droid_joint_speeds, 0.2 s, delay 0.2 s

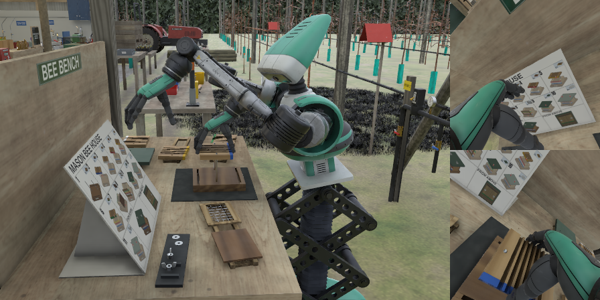R joints 123 5 -88 112 75 -94 105, 378 126 123, -1 2 -100, 100 3 -1, 96, tips 15 -13 122, 21 108 123, 4 107 124, -13 107 121, -28 103 103. L joints 123 65 -76 93 76 -95 39, 557 361 281, 1 0 -100, -97 -26 -1, 96, tips 15 12 123, 21 -106 124, 4 -106 125, -13 -107 122, -28 -104 102. Torso joints 180. Base. Camera 402 1453 547, -4 -95 -30, -100 4 0

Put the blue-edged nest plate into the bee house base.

[-0.07, -0.04, -0.19, 0.02, -0.10, 0.13, 0.10, 0.05, 0.000, 0.000, 0.000, 0.000, 0.000, 0.000, 0.000, 0.000, 0.000, 0.000, 0.000, 0.000, 0.000, 0.000, 0.000, 0.00, 0.00, 0.00, 0.00, 0.00, 0.00, 0.00, 0.00, 0.000, 0.000, 0.000, 0.000, 0.000, 0.000, 0.000, 0.000, 0.000, 0.000, 0.000, 0.000, 0.000, 0.000, 0.000, -0.001, 0.000, 0.000, 0.00]
